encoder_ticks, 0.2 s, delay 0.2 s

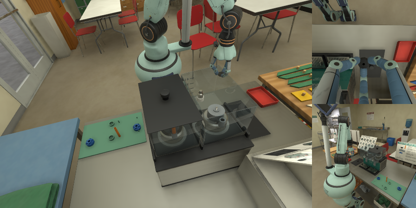R joints -42 16 123 -10 36 -10, 280 264 936, 1 0 -100, 50 86 0, 21, tips 0 -19 147, 16 9 146, -16 8 146. Torso joints 269. Base. Camera 868 -132 1418, -71 5 -70, 21 97 -15
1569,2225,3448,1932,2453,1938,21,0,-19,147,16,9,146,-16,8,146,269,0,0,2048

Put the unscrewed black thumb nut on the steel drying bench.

1536,2402,3476,1818,2256,2431,6,0,-5,140,2,-1,138,-4,-2,139,269,0,0,2048
